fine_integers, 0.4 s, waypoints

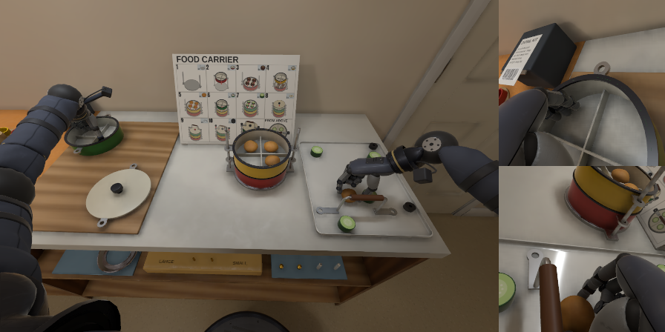R 520 -197 885, -21 7 -97, 33 94 0, 23, tips 15 20 124, 16 72 125, 6 43 72, -9 40 63, -22 40 58. L 595 689 894, 0 0 -100, -55 -83 0, 96, tips 15 15 121, 21 -109 122, 4 -109 124, -12 -110 120, -28 -107 100. Base. Head 12 48. Camera 128 17 1381, 66 14 -74, 21 -98 0
51994,-19660,88511,-4894,-28777,-559,2314,1521,1956,12410,1562,7194,12527,633,4344,7152,-949,3998,6332,-2160,3965,5753,59545,68917,89408,30064,-9105,4,9600,1514,1505,12121,2078,-10874,12231,411,-10945,12376,-1236,-11025,12015,-2804,-10691,9983,0,0,0,2098,8364

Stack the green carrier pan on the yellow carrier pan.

52031,-19237,91175,-5156,-28810,-629,502,1620,3456,12209,1662,5694,12227,635,4345,6696,-944,3991,5879,-2096,3964,5404,59529,68930,89441,30067,-9103,11,9600,1523,1512,12119,2075,-10891,12225,413,-10922,12410,-1239,-11022,12019,-2813,-10693,9981,0,0,-2,2096,8364
